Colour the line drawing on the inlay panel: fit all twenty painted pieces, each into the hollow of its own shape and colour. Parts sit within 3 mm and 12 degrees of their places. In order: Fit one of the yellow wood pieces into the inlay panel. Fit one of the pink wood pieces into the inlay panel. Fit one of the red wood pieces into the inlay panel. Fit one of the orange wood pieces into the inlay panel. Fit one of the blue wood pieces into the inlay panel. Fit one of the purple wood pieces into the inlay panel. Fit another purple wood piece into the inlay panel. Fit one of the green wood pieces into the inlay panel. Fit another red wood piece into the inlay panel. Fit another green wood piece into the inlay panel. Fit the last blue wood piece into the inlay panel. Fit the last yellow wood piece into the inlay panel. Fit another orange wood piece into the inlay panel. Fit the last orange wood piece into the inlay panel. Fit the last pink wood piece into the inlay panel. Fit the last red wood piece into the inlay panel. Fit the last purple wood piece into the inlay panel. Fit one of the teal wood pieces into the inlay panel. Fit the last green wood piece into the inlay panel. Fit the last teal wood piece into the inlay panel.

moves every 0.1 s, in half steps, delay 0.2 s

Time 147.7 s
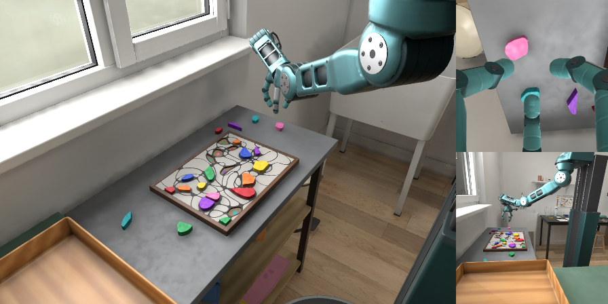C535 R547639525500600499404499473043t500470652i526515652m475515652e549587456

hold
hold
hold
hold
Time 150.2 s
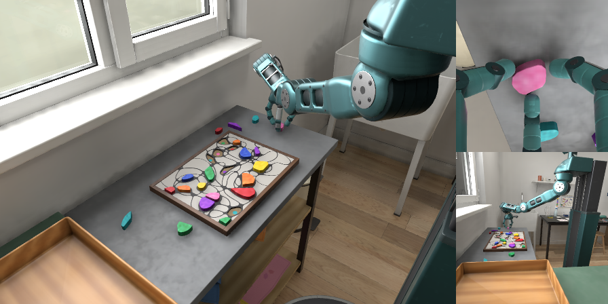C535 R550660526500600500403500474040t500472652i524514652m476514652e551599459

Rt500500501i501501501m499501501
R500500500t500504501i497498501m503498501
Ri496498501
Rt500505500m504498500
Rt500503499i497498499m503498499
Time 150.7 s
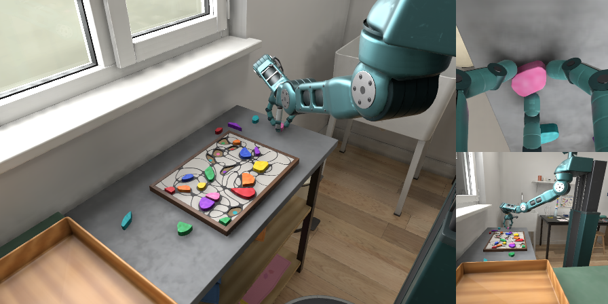C535 R550661526500600500403500475036t500474652i522513653m477513652e551599459

Rt500504498i495497497m505497498
hold
hold
Ri496498498m504498498
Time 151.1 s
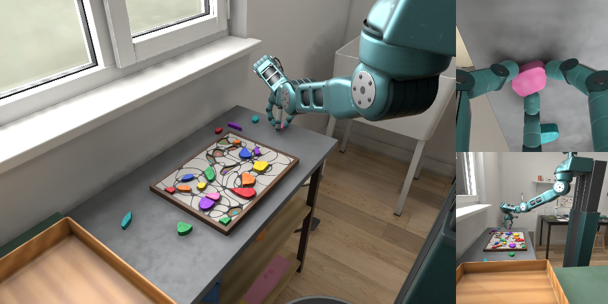C535 R550661526500600500403500475032t500475653i521512653m479512653e551599459

hold
hold
R499472498500502500500
R493448495500510500500
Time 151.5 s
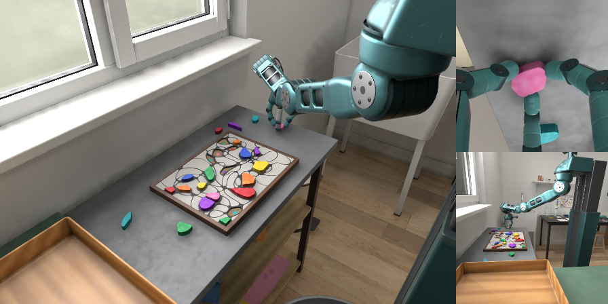C535 R550661526500600500403500475032t500475653i521512652m479512652e551599459

R475444481500538500500
R454458470501568502500
R431468493515578509500
R417474525529578518500
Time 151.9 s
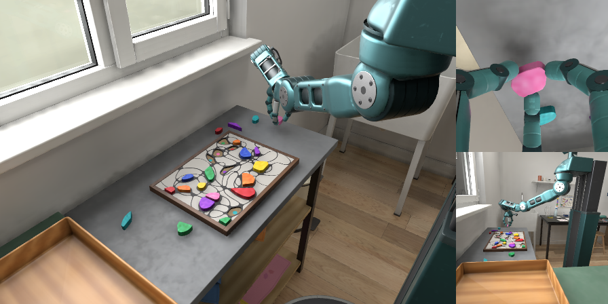C535 R547652524499600500400499493032t500475653i521512652m479512652e549597459

R414470543537574527500
R416466546537572534500
R420472535528574539500
R423482522519578544500
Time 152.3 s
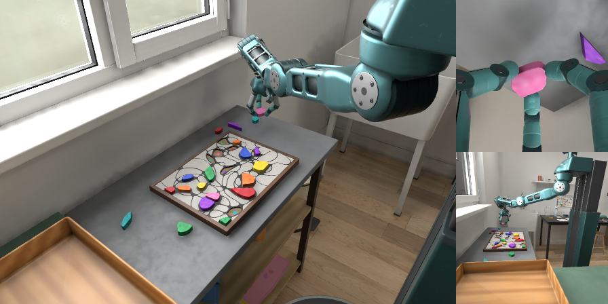C535 R529645530491597524413480545032t500475653i521512652m479512652e543587462

R427488511513580546500
R433492502507578548500
R441494490498578550500
R450498476491576550500
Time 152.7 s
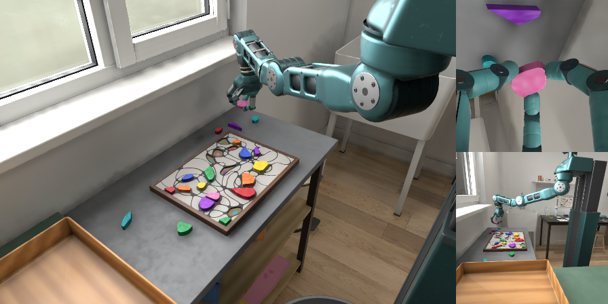C535 R513641534482588545460452578032t500475653i521512652m479512652e541586461

R456504458482574548500
R462508439470572546500
R467510419461568541500
R471512403453564534500
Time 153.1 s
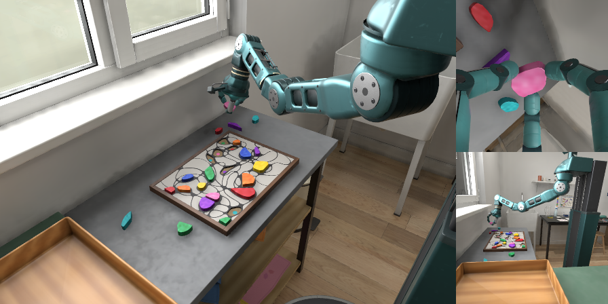C535 R503641528480585548523457587032t500475653i521512652m479512652e542597457

R475512395449556523500
R478512392449550510500
R481522395452546494500i497497499m503497499
R483536401457540481500i497497499m503497499
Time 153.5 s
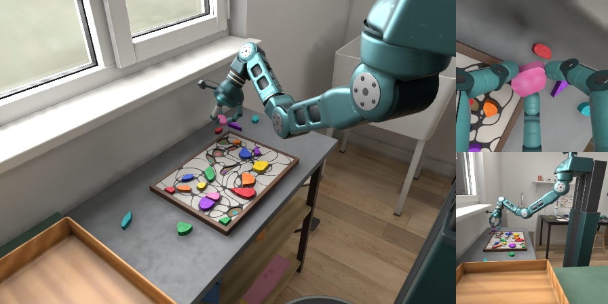C535 R497643507479594527566494575032t500475653i521512652m479512652e545610449

R491540415466534476500i497497499m503497499
R498538433475528479500m503497498
R498532458487524487500m503497498
R494526482496518495500m503497498
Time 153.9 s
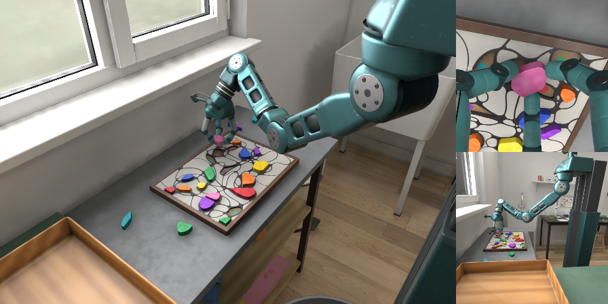C535 R495651487496600503585501553032t500475653i521512653m479512652e542617441

R495516494i497497499m503497499
Ri497497498m503497499
Ri497497498m503497499
Ri497497499m503497499
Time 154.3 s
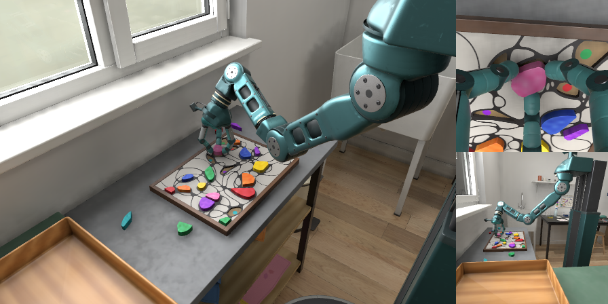C535 R494655482500600500590500544032t500475653i521512653m479512652e541620437

Ri497497499m503497499
R500500500500502500500i497497499m503497499
R500502500500504500500i497497499m503497499
R500506500i497497499m503497499
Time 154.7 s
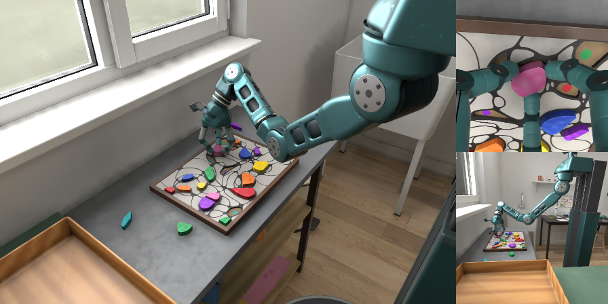C535 R494655482500600500590500544032t500475653i521512653m479512652e541620437

R500506500i497497499m503497499
R500506500i497497498m503497498
R500506500i497497498m503497498
Ri497497498m503497498
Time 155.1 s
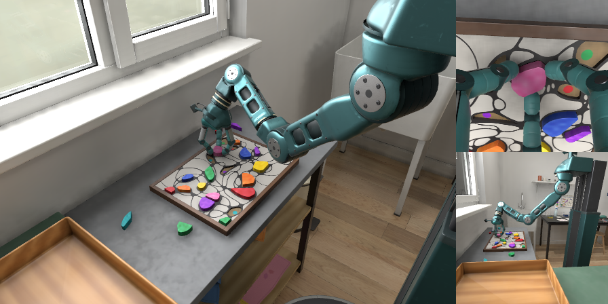C535 R494656482500600500590500543032t500475653i521512653m479512652e541621437

Ri498497499m503497499
Ri498497499m503497499
Ri498497499m503497499
Rt500503499i498498499m502497499
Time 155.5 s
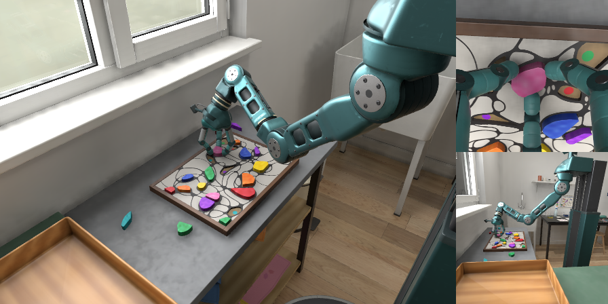C535 R494657482500600500590500543032t500475653i521512652m479512652e541621436

Rt500501500i499499500m501499500
Rt500499500i501500500m499500500
Rt500498500i501501500m499501500
Rt500498500i502501500m498501500
Rt500498500i502501500m498501500
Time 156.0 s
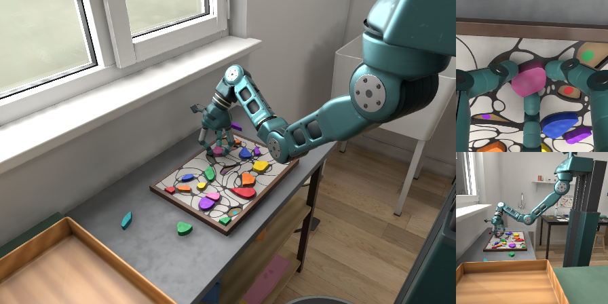C535 R494657482500600500590500543034t500474653i521512653m478513652e541621436

Rt500498500i502501500
Rt500498500i502501500
Rt500498500
hold
hold
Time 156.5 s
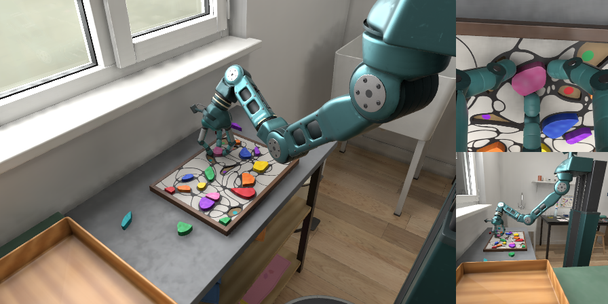C535 R494657482500600500590500543039t500472653i524514652m476514652e541621436

hold
R501478502
R501458507500504500500
R499460541500524500500
R501476573500544500500t500503500i498499500m502499500
R506490595500556500500t500505500i496498500m504498500
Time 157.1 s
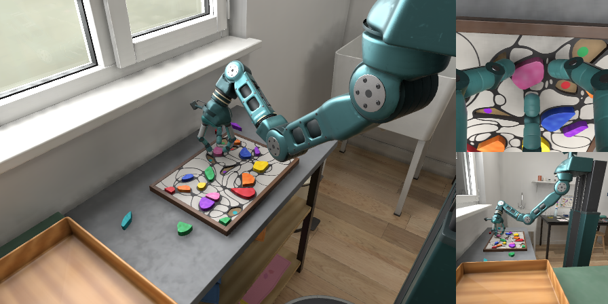C535 R494652483500600500591500542040t500471653i524514652m476514652e541619438

R508498601500560500500t500501500i499500500m501500500
R513504600500562500500t500504498i495497498m505497498
R512508595503560500500t500502500i499499500m501499500
R502514580503546500500t500503499i497498499m503498499
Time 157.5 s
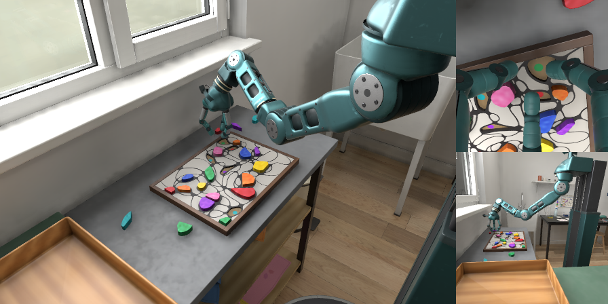C535 R495649501500600499600500506034t500475653i522513652m478512652e541611446

R493518562503530500500t500505499i494497498m506497498
R491520543503518500500t500500501i500500501m499500501
R493520526503512500500t500501500i499499500m501499500
R497512512t500498501i503502502m497502502
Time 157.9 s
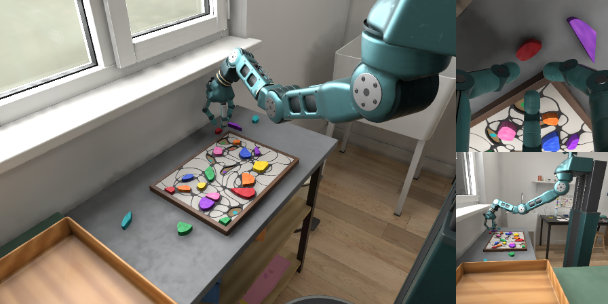C535 R496652518500600498596499473027t500478651i518511651m482511651e540600454

hold
hold
hold
R500514500t500499500
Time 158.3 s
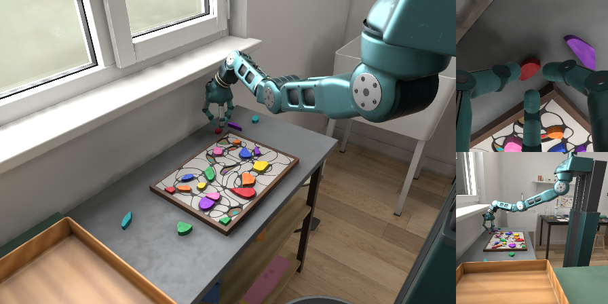C535 R495655521500600499595500468028t500478652i519511652m481511652e539596456

R500524500
R500526500500498500500
R500522500t500502500i499499500m501499500
R500516500t500503499i496498498m504498498
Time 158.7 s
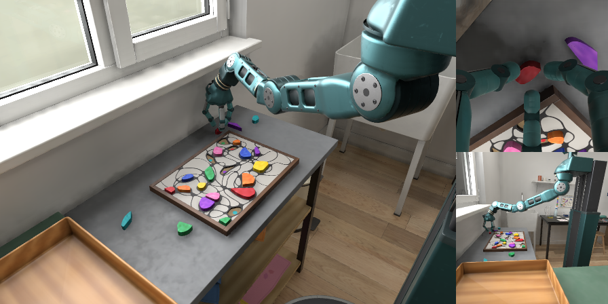C535 R495657521500600500595500468029t500477652i520511653m480511653e539596456

R500508500t500501500i499499500m501499500
R500502500t500502500i497498499m503498499
Rt500502500i497498499m503498499
Rt500501500i499500500m501499500
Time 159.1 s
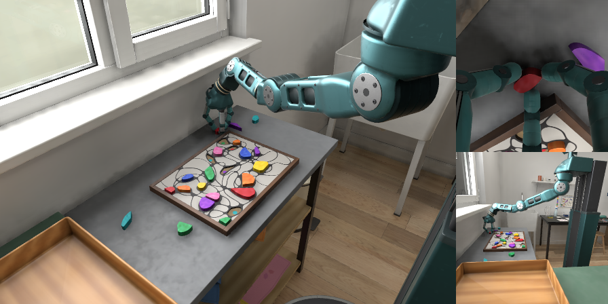C535 R495661521500600500595500469025t500479652i517510652m483510652e539595456

Rt500501501i499500501m501500501
Rt500501500i499499500m501499500
Rt500503499i497498499m503498499
Rt500504498i496498498m504497498
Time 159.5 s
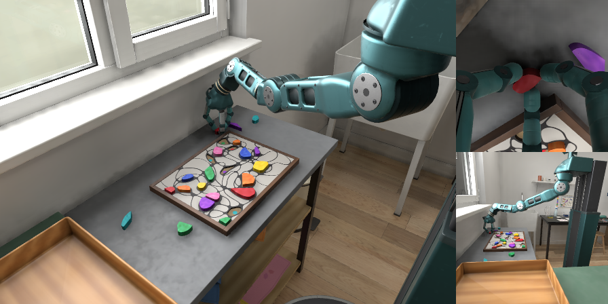C535 R495661521500600500595500469023t500480652i517510652m483510652e539595456

hold
Rt500503499
hold
R500496500
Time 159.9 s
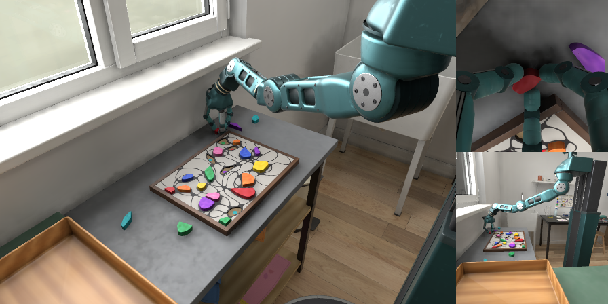C535 R495661521500600500595500469020t500481652i515509652m484509652e539595456

R500474500
R502452496500502500500
R509452483500506500500
R518466465500510500500
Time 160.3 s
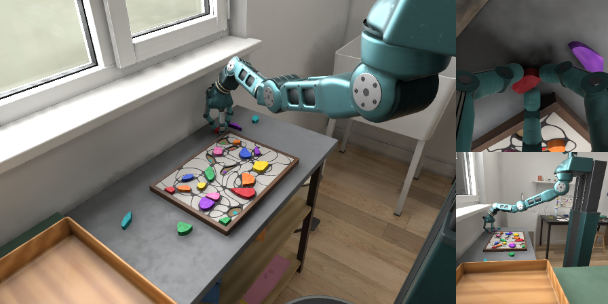C535 R495659521500600500595500469020t500481652i515509652m485509652e539596456

R522478447500514500500
R523484433499520498500
R528492419497524500500
R532500411497526500500
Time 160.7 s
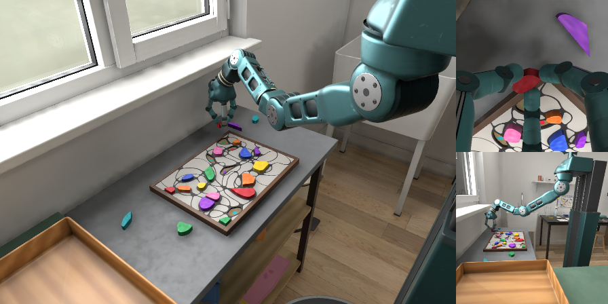C535 R498650515500600501593501462020t500481652i515509652m485509652e542608449

R531508414499526498500
R529514424499522498500
R521518443497516500500
R513520464497510500500
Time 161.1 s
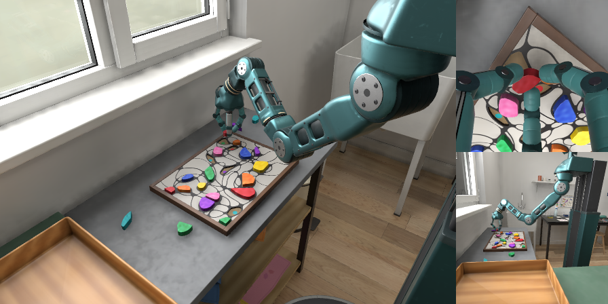C535 R504650498499600501584501446020t500481652i515509652m485509652e546623436

R505514483499506498500
R501506494499502498500
hold
hold
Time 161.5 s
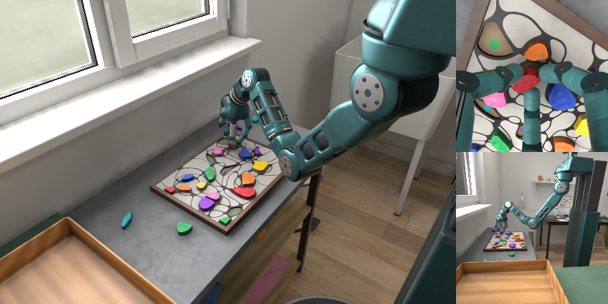C535 R508653489499600500579500439020t500481652i515509652m485509652e549629428

R501504502
R503508500
R503510500500502500500
R500510500
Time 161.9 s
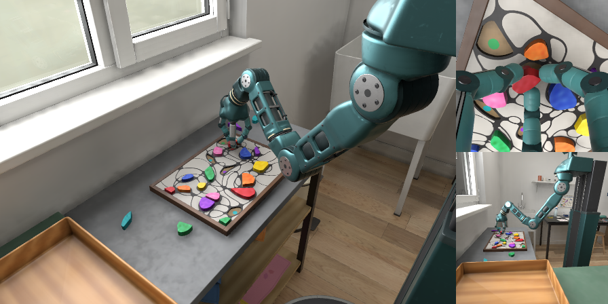C535 R508653489500600500579500439020t500481652i515509652m485509652e548629428

R500510500
R500508500
R500506500
R500504500
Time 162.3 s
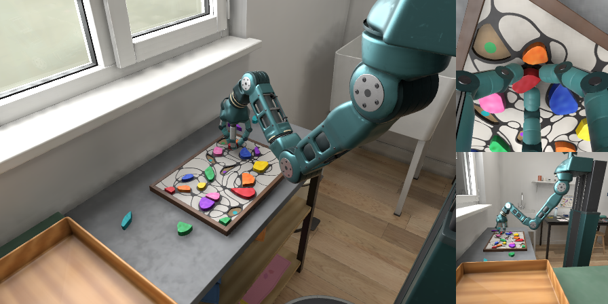C535 R508656489500600499579500438020t500481652i515509652m485509652e549630427

hold
hold
Ri499499500m502498499
Rt500501500i499500500m501499500
Rt500499500i501500500m499500500
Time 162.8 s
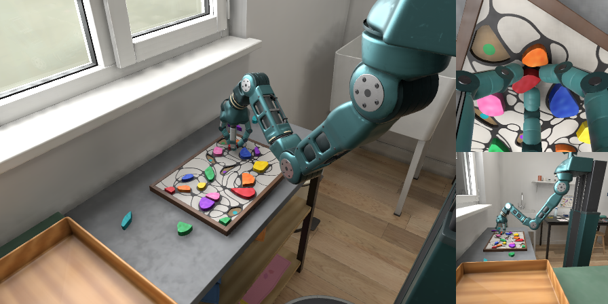C535 R508657489500600499579500438020t500481652i515509652m485509652e549630427

Rt500498500i501501500m499501500
Rt500498500i502501500m498501500
Rt500498500i502501500m498501500
Ri502501500m497501500
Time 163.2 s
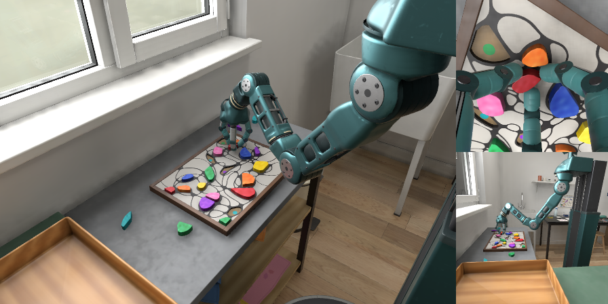C535 R508657489500600500579500438022t500479652i516509652m484509652e549630427

Ri502501500
Ri502501500m498501500
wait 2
R498476501t500499500
R500456510500502500500
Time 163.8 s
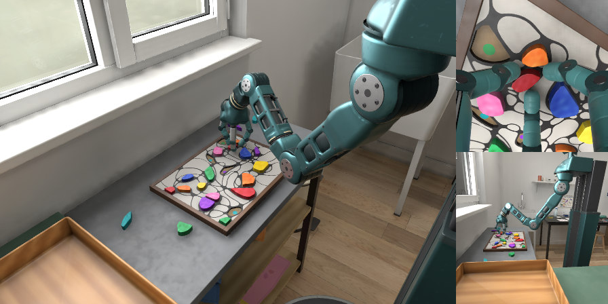C535 R508657489500600500579500438028t500477652i519511652m480511652e549630427

R499460544500508500500
R501480581500514500500
R499492602500516500500
R499498605500516500500
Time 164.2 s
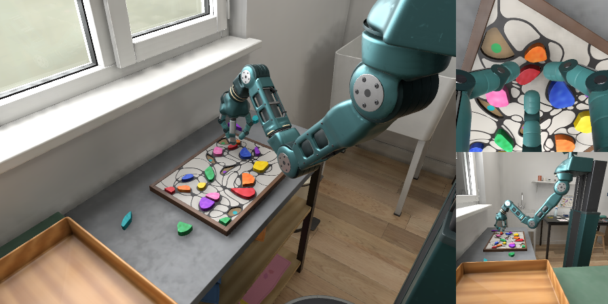C535 R508650493500600500577500436029t500477652i519511652m480511652e547627432

R499500602500516500500
R501504598503514500500
R500510584503512500500
R501518568503510500500
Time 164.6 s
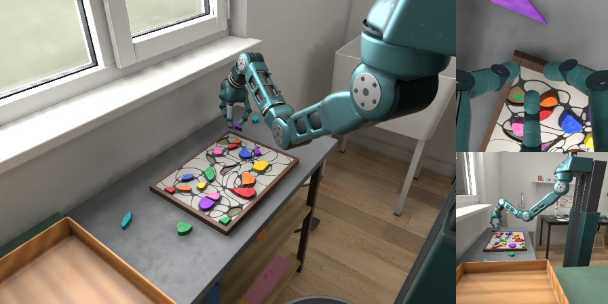C535 R507650514500600498569499428030t500476652i519511652m480511652e545614446

R499522547503506500500
R500524528503504500500
R500516513
hold
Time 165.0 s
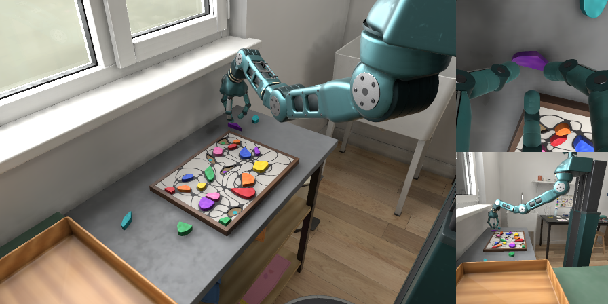C535 R508653529500600499564499423030t500476652i519511652m480511652e543600455

hold
hold
R500512500
R500522500
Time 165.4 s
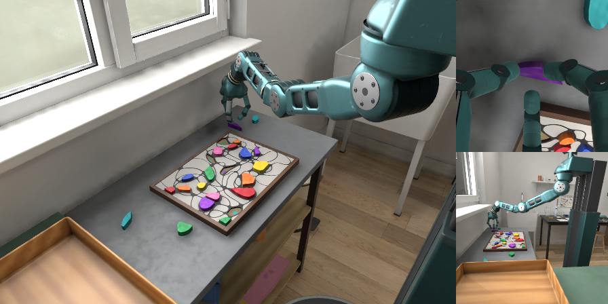C535 R508655531500600499563499422030t500476652i519511652m480511652e543599456

R499526498
R498522501t500502500i499499500m501499500
R500516500t500503499i497498499m503498499
R500508500t500502500i499500500m501499500
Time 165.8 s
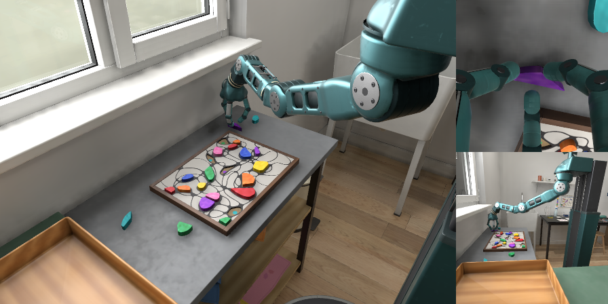C535 R507658531500600500563500422030t500476652i519511652m480511652e543599456

Rt500503499i498499499m503498499
Rt500500501i501500501m500500501
Rt500502499i497498499m503498499
Rt500501501i500500501m500500501
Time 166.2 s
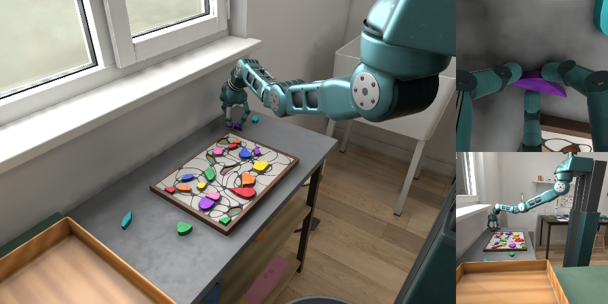C535 R507661531500600500563500422025t500479652i518510652m482510652e543598456

Rt500504500i497498500m504498500
Ri502501501m499500501
Rt500505500
Rt500502499i497498499m504498498
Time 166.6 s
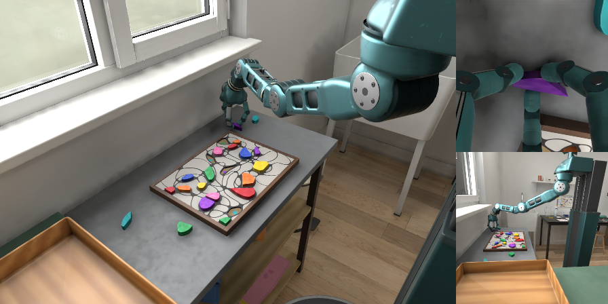C535 R507661531500600500563500423022t500481653i517510652m483510653e543599456

Rt500502498i495497498m505497497
Rt500502499i494497498m506496498
hold
hold
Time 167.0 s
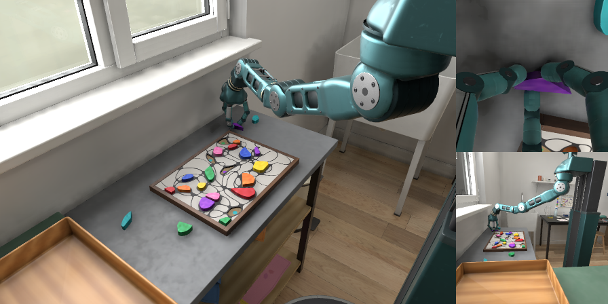C535 R507661531500600500563500423020t500484652i517510652m484509652e543599456

hold
R500482500
R500464500
R506452495
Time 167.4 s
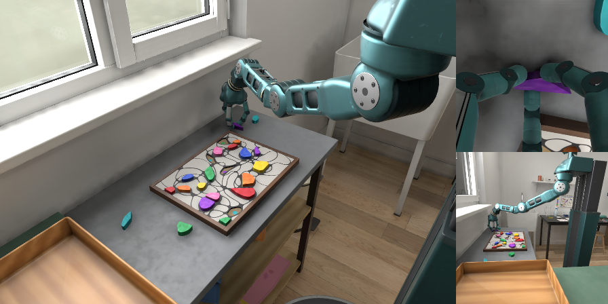C535 R507661531500600500563500423019t500485652i516509652m484509653e543599456

R513454490
R516470485
R515488483m505496497
R510500490
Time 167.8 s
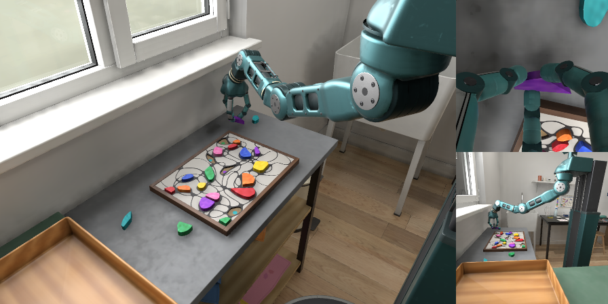C535 R509652530500600500563500423019t500485652i516509652m484509653e544601455

R503500498m505496497
hold
hold
R500496500
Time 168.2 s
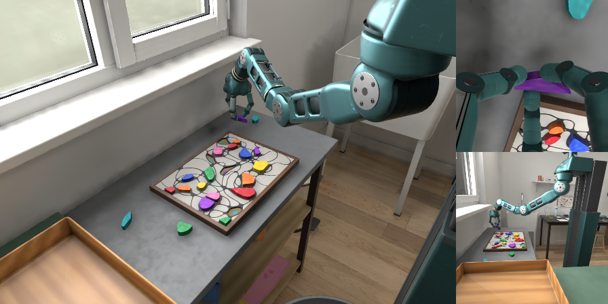C535 R511651528500600500563500423018t500485652i516509652m484509653e545604453

R500486500e500486500
R500472500e500470500
R500458500e500458500
R499448498e500456500
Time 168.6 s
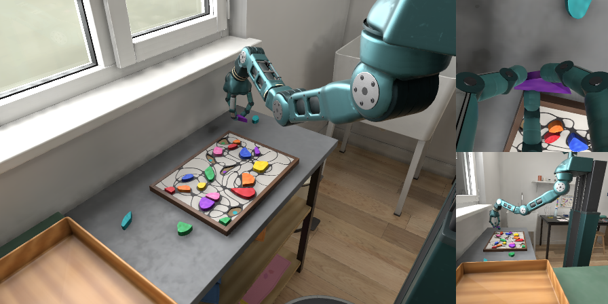C535 R511649528500600500563500423018t500485652i516509652m484509653e545603454

R499448498e500456500
R500452500m505496497e500456500
R500458500e500456500
R500456500m505496498e500456500
